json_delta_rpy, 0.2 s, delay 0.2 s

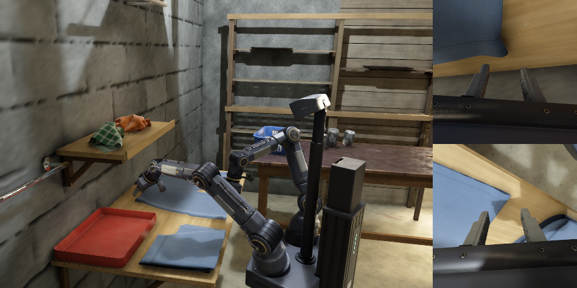R 329 114 72, 11 23 -97, -90 44 1, 46. L 760 273 64, 64 5 -76, -7 100 0, 45. Base. Camera -531 1267 770, 60 -75 -27, -78 -63 2

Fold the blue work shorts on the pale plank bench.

{"right": {"position": {"x": 0.2, "y": 2.0, "z": -5.5}, "rotation": {"roll": 0.0, "pitch": -0.5, "yaw": 0.5}}, "left": {"position": {"x": 3.3, "y": -1.9, "z": -3.5}, "rotation": {"roll": -0.3, "pitch": 0.0, "yaw": 0.0}}}
